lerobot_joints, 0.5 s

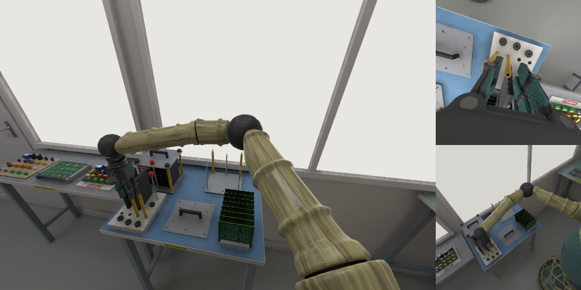R joints 104 5 77 82 105 80 -80, 742 214 1037, 0 0 -100, 44 90 0, 32. Torso joints 679. Base. Camera 138 -24 1555, 85 -23 -48, -26 -97 0
{"j1.pos": 103.5, "j2.pos": 5.1, "j3.pos": 76.6, "j4.pos": 82.1, "j5.pos": 105.3, "j6.pos": 80.4, "j7.pos": -80.1, "grip.pos": 29, "t1.pos": 679.4, "forward.pos": 0.0, "left.pos": 0.0, "turn_left.pos": 0.0}

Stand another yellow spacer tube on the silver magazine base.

{"j1.pos": 103.4, "j2.pos": 5.1, "j3.pos": 76.5, "j4.pos": 82.0, "j5.pos": 105.2, "j6.pos": 80.2, "j7.pos": -80.1, "grip.pos": 0, "t1.pos": 679.4, "forward.pos": 0.0, "left.pos": 0.0, "turn_left.pos": 0.0}
